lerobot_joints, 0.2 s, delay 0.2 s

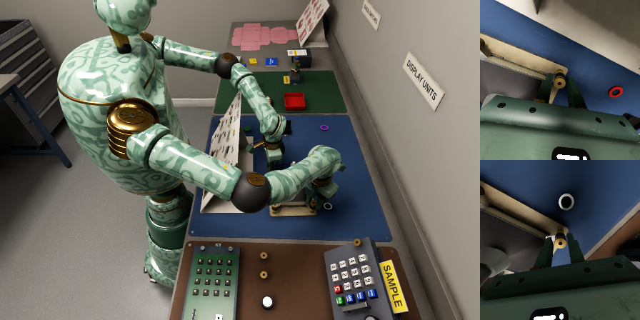R joints 76 40 -91 72 -125 88 157, 534 -293 62, 0 0 -100, 51 -86 0, 28. L joints 83 -12 -110 60 113 -82 -85, 438 -103 63, 0 -1 -100, 5 100 -1, 28. Torso joints 418. Base. Camera 215 -793 848, 11 69 -71, 98 -20 -5
{"right_j1.pos": 75.7, "right_j2.pos": 40.0, "right_j3.pos": -91.1, "right_j4.pos": 72.0, "right_j5.pos": -125.4, "right_j6.pos": 87.8, "right_j7.pos": 157.0, "right_grip.pos": 25, "left_j1.pos": 83.1, "left_j2.pos": -11.9, "left_j3.pos": -109.7, "left_j4.pos": 60.4, "left_j5.pos": 113.1, "left_j6.pos": -82.3, "left_j7.pos": -84.9, "left_grip.pos": 25, "t1.pos": 417.6, "forward.pos": 0.0, "left.pos": 0.0, "turn_left.pos": 0.0}

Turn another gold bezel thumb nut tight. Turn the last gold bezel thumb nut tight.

{"right_j1.pos": 76.8, "right_j2.pos": 40.0, "right_j3.pos": -93.1, "right_j4.pos": 71.9, "right_j5.pos": -123.7, "right_j6.pos": 86.5, "right_j7.pos": 140.8, "right_grip.pos": 25, "left_j1.pos": 84.3, "left_j2.pos": -12.8, "left_j3.pos": -111.7, "left_j4.pos": 59.6, "left_j5.pos": 115.3, "left_j6.pos": -81.3, "left_j7.pos": -67.5, "left_grip.pos": 25, "t1.pos": 417.8, "forward.pos": 0.0, "left.pos": 0.0, "turn_left.pos": 0.0}
